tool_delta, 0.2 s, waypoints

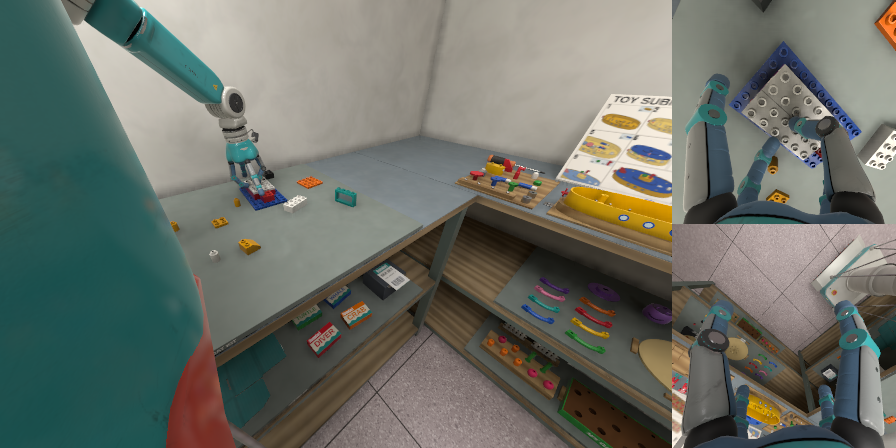R 521 -22 -135, 0 100 0, -61 0 79, 126, tips 0 -73 123, 72 0 123, 0 72 123, -72 0 123. L -251 275 622, 7 100 7, 82 -10 56, 19, tips 0 16 123, 76 0 122, 0 -16 121, -85 0 117. Base. Head 52 34. Camera 329, 0 56 83, 100 0 0

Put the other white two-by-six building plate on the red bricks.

R498503500500500499500t500500500i500500500m500500500r500500500 L499499514502500500485t500480488i500500500m500528483r500500500 E500500
